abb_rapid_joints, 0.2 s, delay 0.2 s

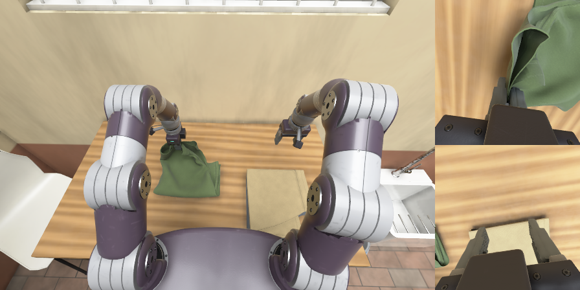R joints 13 24 25 87 4 34 -16, 509 -279 990, 17 1 -99, 0 -100 0, 67. L joints 0 44 13 85 0 34 -90, 532 185 916, 6 0 -100, -100 1 -6, 9. Torso joints 740. Base. Camera 18 0 1608, 60 1 -80, 1 -100 0
T_ROB_R: MoveAbsJ [12.6,24.1,25.3,87.3,4.3,33.8,-16.0], vmax, fine, tool0;
T_ROB_R: g_MoveTo 67.0;
T_ROB_L: MoveAbsJ [-0.5,44.2,13.0,85.3,0.1,33.8,-90.0], vmax, fine, tool0;
T_ROB_L: g_MoveTo 8.8;
Set_torso [740.1];
Set_base [0.0,0.0,0.0];

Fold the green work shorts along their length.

T_ROB_L: MoveAbsJ [-0.5,55.1,11.0,74.9,0.1,37.9,-89.0], vmax, fine, tool0;
T_ROB_L: g_MoveTo 5.3;
